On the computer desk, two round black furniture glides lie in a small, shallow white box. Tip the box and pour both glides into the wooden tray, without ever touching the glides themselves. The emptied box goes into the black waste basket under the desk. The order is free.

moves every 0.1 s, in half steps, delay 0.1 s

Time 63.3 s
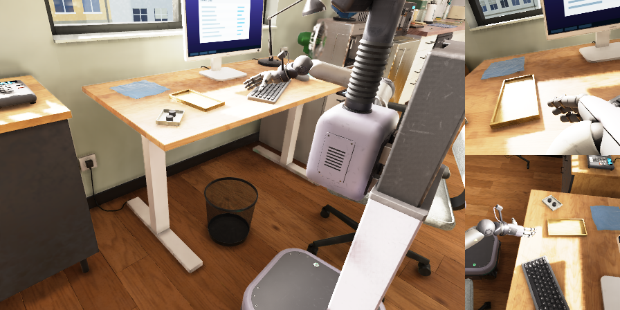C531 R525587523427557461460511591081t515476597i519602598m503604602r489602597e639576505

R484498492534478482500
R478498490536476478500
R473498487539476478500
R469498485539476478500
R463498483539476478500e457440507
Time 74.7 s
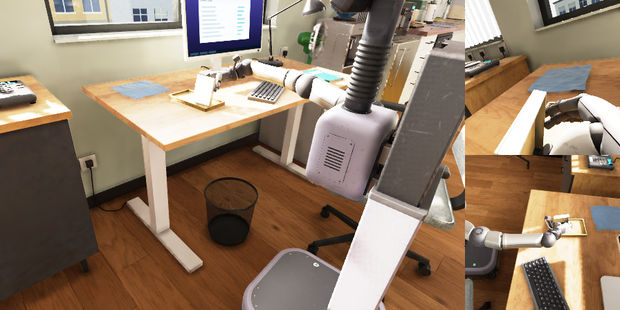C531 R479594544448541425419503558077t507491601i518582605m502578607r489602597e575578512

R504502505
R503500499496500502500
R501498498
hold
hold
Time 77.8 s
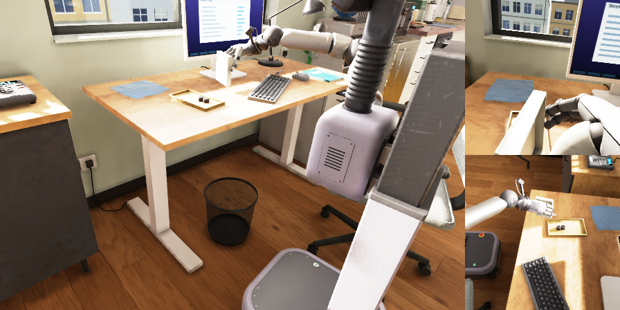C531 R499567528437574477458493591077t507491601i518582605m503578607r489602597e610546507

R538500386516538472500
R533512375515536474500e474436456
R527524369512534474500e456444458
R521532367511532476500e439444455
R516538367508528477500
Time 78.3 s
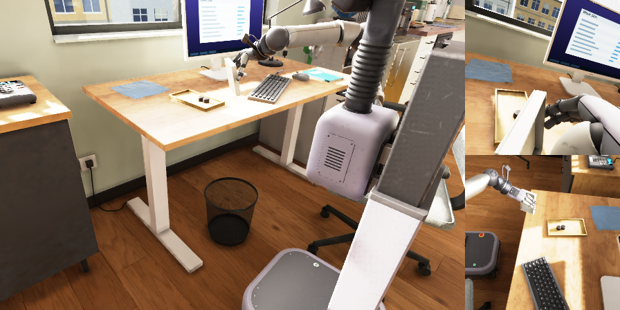C531 R506569504449586501481488598077t507491601i518582605m503578607r489602597e608532498

R512542366506526477500
R508546366504524479500
R504550368503524481500
R502550374504520483500e402466420
R501546386503518485500
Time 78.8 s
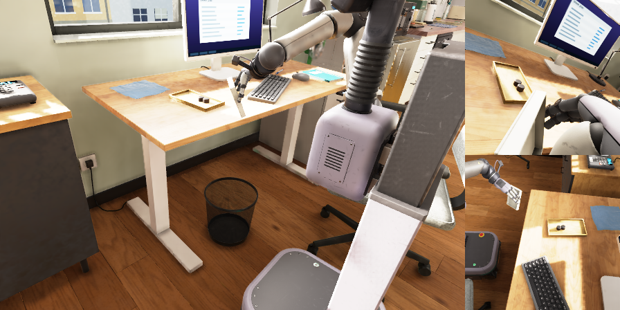C531 R509579478463592513498485599077t507491601i518582605m503578607r488602597e591520484

R499536411501514488500
R499526437
R499516466
R499506483499502497500
hold
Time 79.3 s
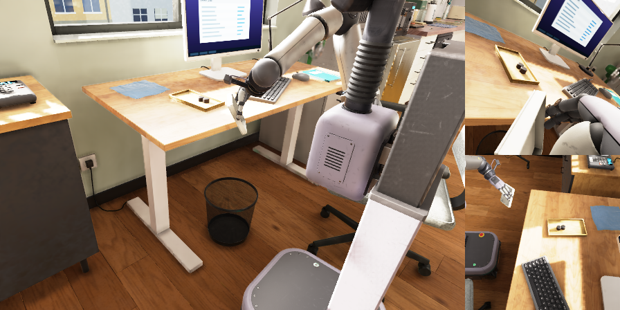C531 R509585463470594516505484599077t507491601i518582605m503578607r489602597e577517471

R499500497
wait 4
R499500502
hold
hold
hold
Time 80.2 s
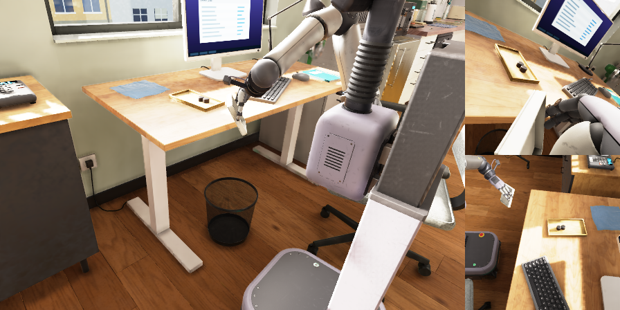C531 R509585463471594516505485599077t507491601i518582605m503578607r489602597e577517471

hold
R500502500
R500506500e501508503
R501512498e501516503
R501520498e501524503
R499528497e502532501
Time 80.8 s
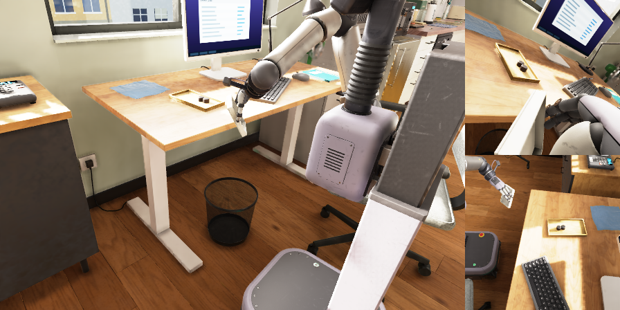C531 R509587463471594516505484599077t507491601i518582605m503578607r489602597e577518472

R498538499e502538501
R498546499e502546501
R500552500e500552500
R500560500e497556501
R500566500e496556499
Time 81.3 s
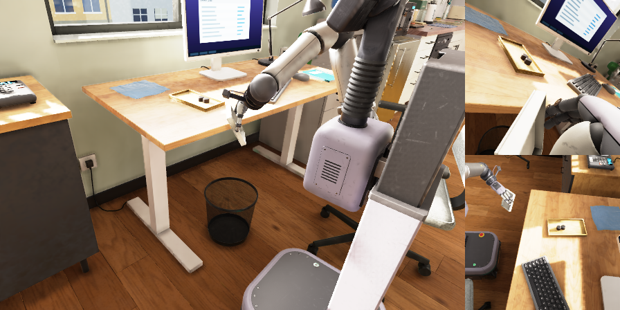C531 R509596463471594516505485599077t507491601i518582605m503578607r489602597e577526472

R500562500e497556501
R501560498e498554499
R501554498e500554500
R499554497e500554500
R498552499e500554500
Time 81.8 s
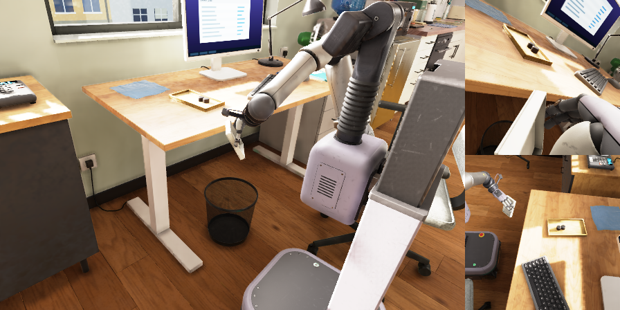C531 R509610463471594516505485599077t507491601i518582605m503578607r489602597e576540471

R498552499e502554501
R500552500e502554501
R500554500e502554501
R500554500e502554501
R500552500e502554501
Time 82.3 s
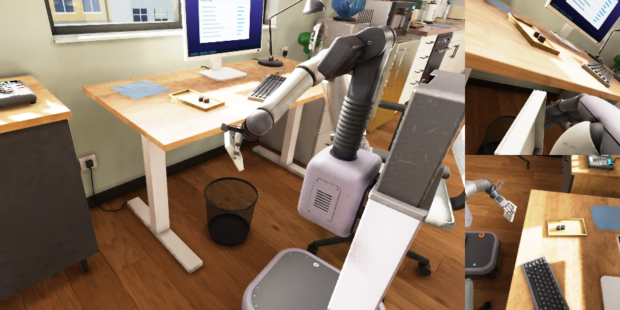C531 R509620463471594516505485599077t507491601i518582605m503578607r489602597e576549471

R500554500e500554500
R501552498e500554500
R499552497e500554500
R499552497e502554501
R498556499e500554500
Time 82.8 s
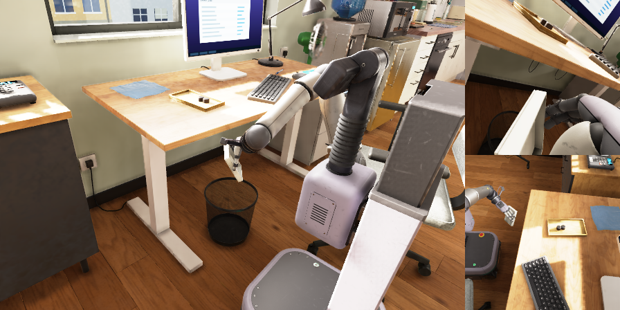C531 R509631463471594516505484599077t507491601i518582605m503578607r489602597e576560472

R500554500e500554500
R500554500e502554501
R500552500e502554501
R500550500e502554501
R500552500e500554500
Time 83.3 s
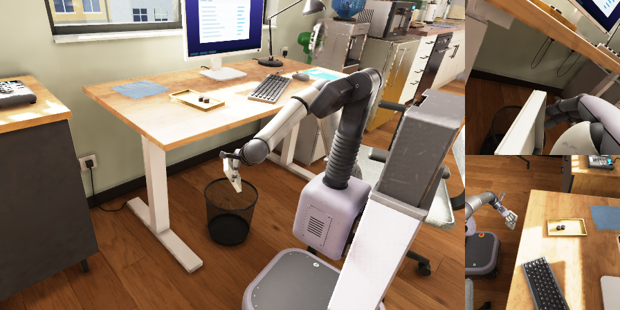C531 R509642463471594516505485599077t507491601i518582605m503578607r489602597e576572471

R500552500e500554500
R500552500e503554499
R501554498e503554499
R499554497e500556500
R499556497e500556500
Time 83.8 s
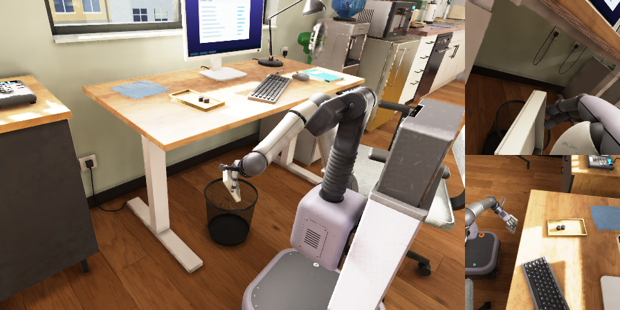C531 R509655463471594516505485599077t507491601i518582605m503578607r489602597e576585471

R498558499e500556500
R500556500e500556500
R500554500e502554501
R500552500e502554501
R500552500e502554501
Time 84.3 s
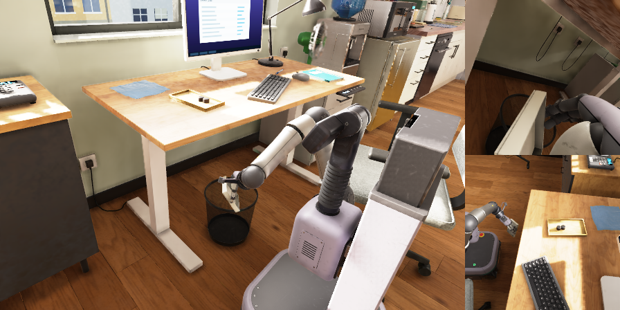C531 R509665463471594516505485599077t507491601i518582605m503578607r489602597e576595471

R500554500e502554501
R500554500e502554501
R500554500e500554500
R500552500e500554500
R500550500e502554501
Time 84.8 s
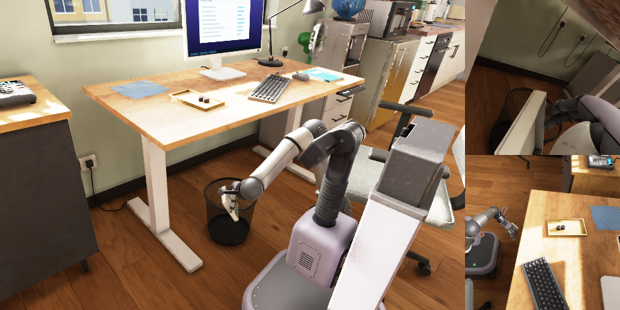C531 R509676463471594516505485599077t507491601i518582605m503578607r489602597e576606471

R501544498e504554501
R499536497e506548502
R499526497e504536501
R498518499e502522501
R500510500
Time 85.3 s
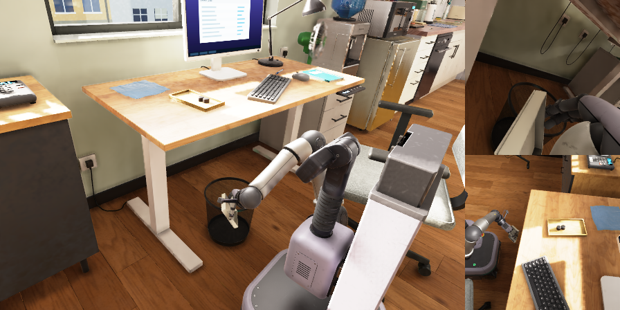C531 R509684462471594516505485599077t507491601i518582605m503578607r489602597e577616472

hold
hold
hold
R498508513497500501500
R498514532492498502500
R497524565484498502500
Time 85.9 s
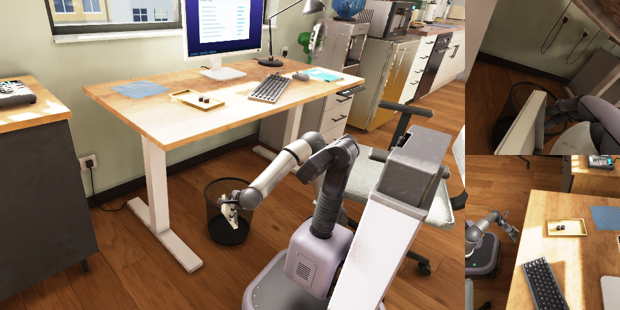C531 R509685463471594516505485599077t507491601i518582605m503578607r489602597e577618472

R497532594478498500500
R495536616476496501500e547546596
R494536628474496499500e552556599
R494536635474496499500e552560592
R493536637476496501500e549562581
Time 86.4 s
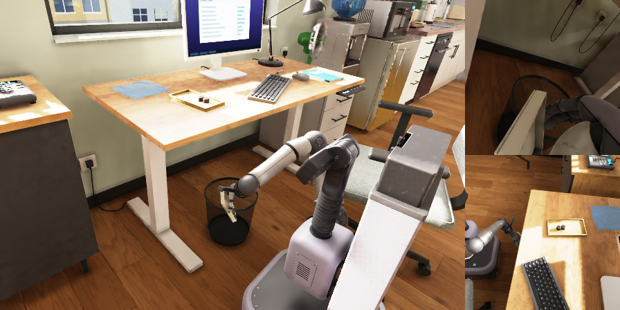C531 R508692481470595501503500600077t507491601i518582605m503578607r489602597e584624488

R493536637476496501500e544562570
R493538637476496501500e536564562
R493542637476496501500e526566555
R492548634474496499500
R493558630474494499500
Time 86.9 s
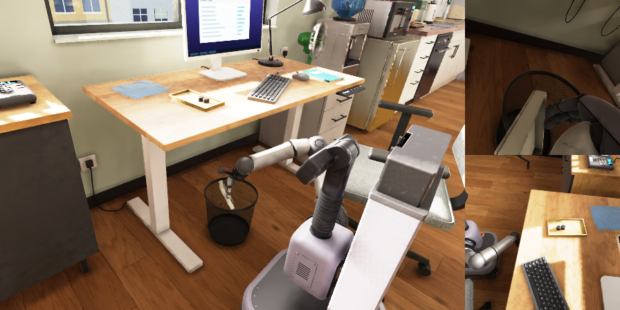C531 R506700512471594480499520598077t507491601i518582605m503578607r489602597e593640505

R493568623471494500500
R492584610474494499500
R492598595476496501500
R493612575483496501500e466576526
R495622559487498501500e467578521
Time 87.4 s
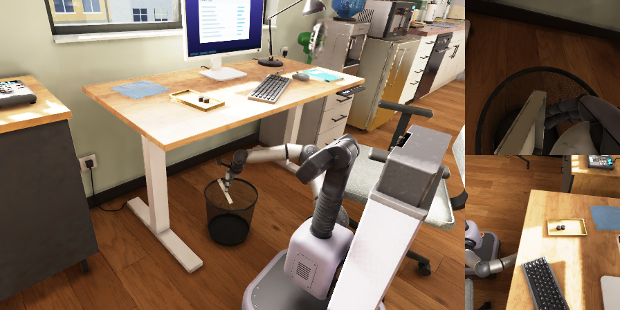C531 R504714533473589462496538592077t507491601i518582605m503578607r489602597e590651510

R495630540493498500500
R497634527
R497634515
R499634509500500500500
R498624503e467568499
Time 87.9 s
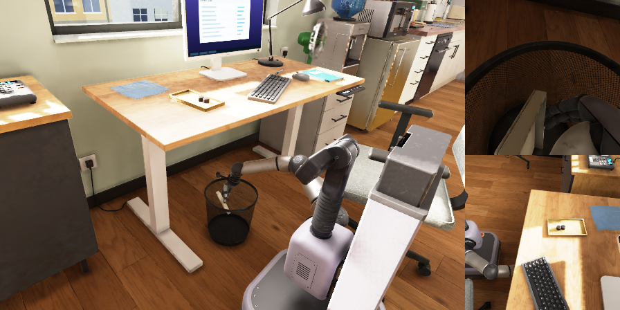C531 R503741542474586456495544590077t507491601i518582605m503578607r489602597e582666513

R497614501e471570497
R497600498
R499588497
R499572497
R499558497
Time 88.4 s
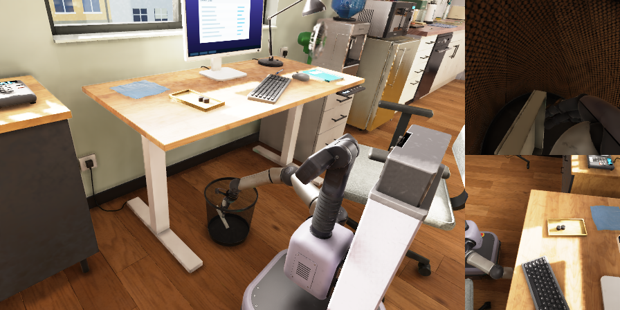C531 R503765542474586456495544590077t507491601i518582605m503578607r489602597e576680512

R499542497
R499526497
R500514500
R500504500
hold
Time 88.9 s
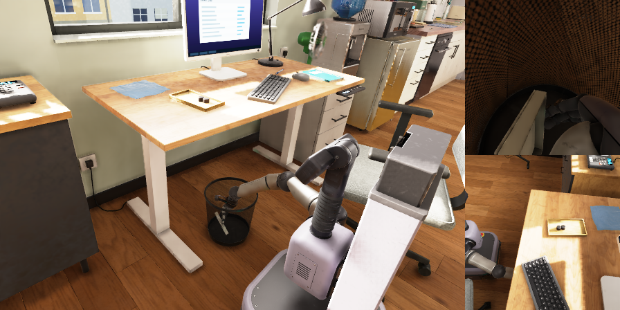C531 R502774541473586456495544590077t507491601i518582605m503578607r489602597e573685511

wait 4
R500496500
hold
hold
hold
Rt504497500i500500501m500507500
Rt510487497i501511497m500511499
Ri502511497m500511499
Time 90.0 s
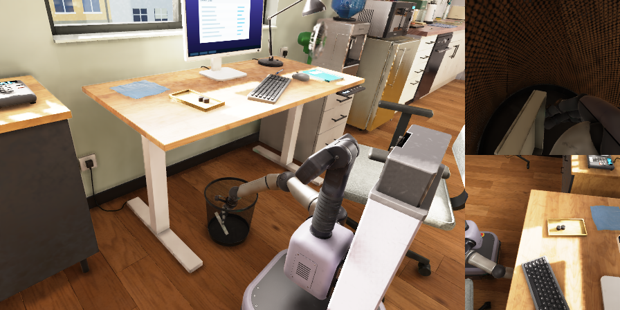C531 R503774541473586456495544590078t507491601i518584606m503578608r489602597e573685511

Rt509489496i501507497m500511498
Rt502494497i500505498m501511498
Rt498496497i500508496m501511497
Ri500508496m501510497
Rt498497498
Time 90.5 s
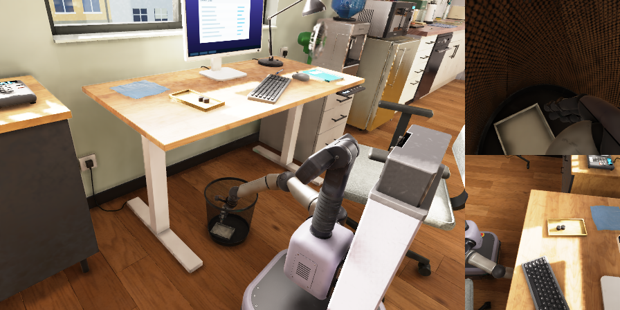C531 R503774541473586456495544590081t517476597i519596601m503597605r489602597e573685511

Ri500503498
hold
hold
R500484500i500503498
R502468501
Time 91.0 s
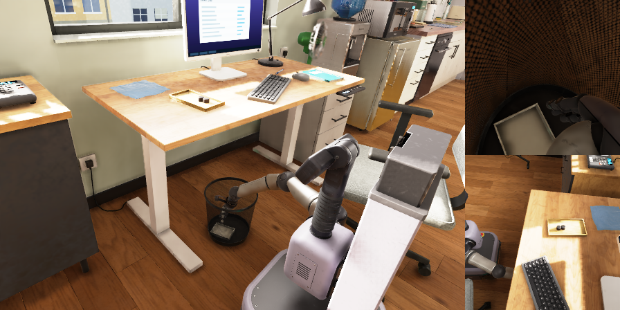C531 R503774541473586456495544590081t515474596i519599600m504603603r489602597e573685511

R501436503
R501410503e531446511
R502388504
R503378502
R504372498
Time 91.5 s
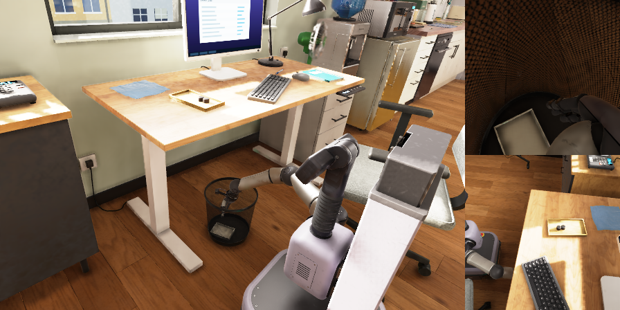C531 R503761542473586457495544590081t515474596i519600599m504603603r489602597e577677513

R503372495
R503372488500500500500e537438498
R504372483502500501500e535444497
R505374474504500501500
R506378466507502500500
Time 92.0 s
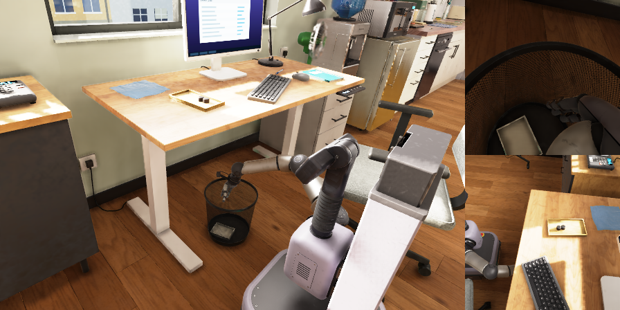C531 R503735541473586457495543590081t515474596i519600599m504603603r489602597e584663513

R504388455512502501500
R505402448514502500500
R505426453513502499500e523458487
R504448464510502499500e517472489
R502470479
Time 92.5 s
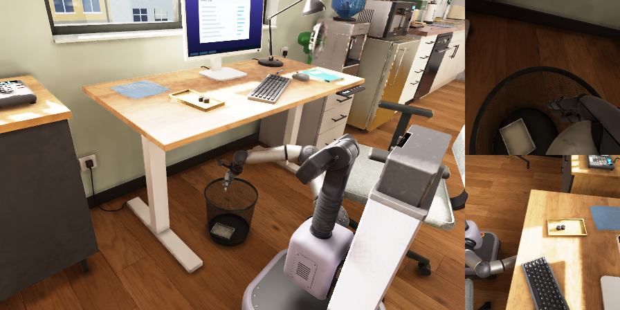C531 R504713532472589464496536593081t515474596i519600599m504603603r489602597e591651510

hold
hold
hold
hold
hold
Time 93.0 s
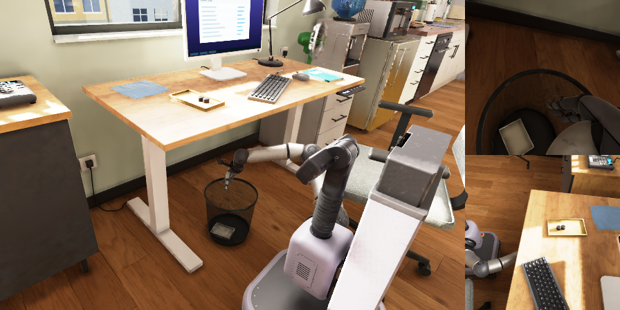C531 R505710530472590466497534594081t515474596i519601599m504603603r489602597e592649509

hold
R499500497
hold
hold
hold
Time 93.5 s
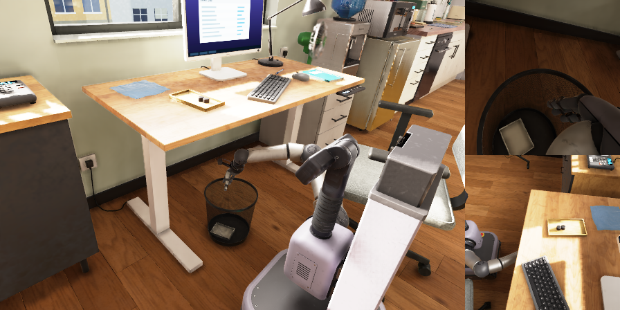C531 R505710530472590466497534594081t515474596i519601599m504603603r489602597e592649509

hold
Ri500501499
hold
hold
Ri500503498
done
